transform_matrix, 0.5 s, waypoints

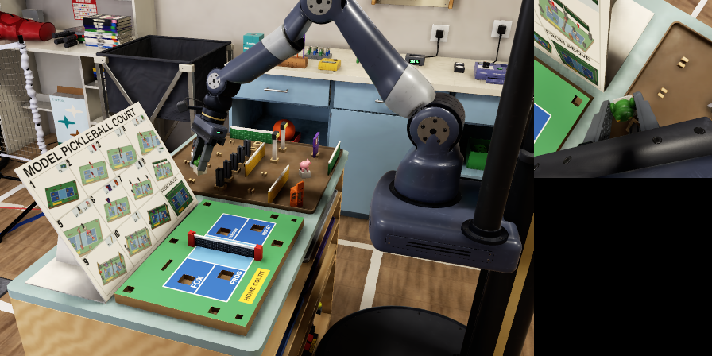R 640 3 94, 24 26 -93, 74 -67 0, 33. Base. Camera 120 1118 656, 25 -86 -44, -96 -29 1
matrix: 0.626 0.742 0.240 0.640 0.693 -0.670 0.264 0.003 0.357 0.001 -0.934 0.094; gripper: 0.033
base: 0.000 0.000 0.000

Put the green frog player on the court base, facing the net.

matrix: 0.371 0.919 0.134 0.493 0.859 -0.394 0.326 0.136 0.352 -0.005 -0.936 0.103; gripper: 0.000
